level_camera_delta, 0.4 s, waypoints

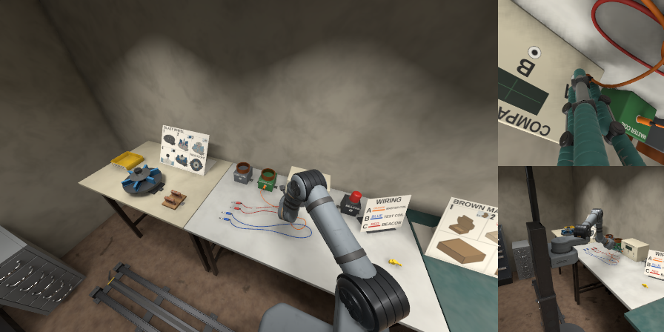R 255 783 652, 29 58 77, -36 81 -47, 16. Base. Camera 843, 0 64 77, 100 0 0

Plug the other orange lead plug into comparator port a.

R505500517497500488484 B500500500
